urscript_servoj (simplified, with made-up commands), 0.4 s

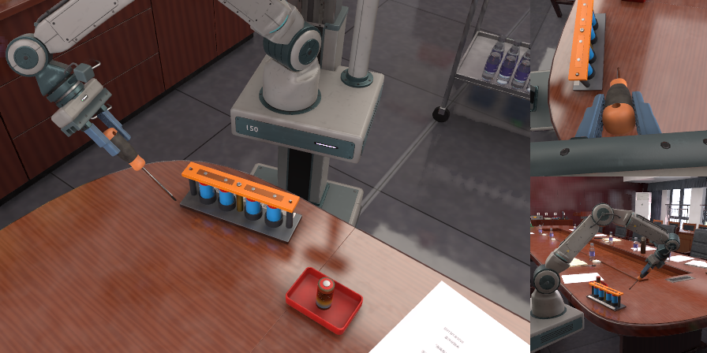R joints 30 37 -13 80 36 94 41, 519 -217 982, -1 64 -77, 100 0 -1, 32. Torso joints 442. Camera 1170 320 1682, -67 -23 -71, -33 94 0
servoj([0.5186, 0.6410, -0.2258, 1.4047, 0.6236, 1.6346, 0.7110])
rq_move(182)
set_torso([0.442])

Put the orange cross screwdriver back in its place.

servoj([0.6729, 0.9638, -0.1732, 1.1031, 0.7386, 1.7870, 0.6820])
rq_move(203)
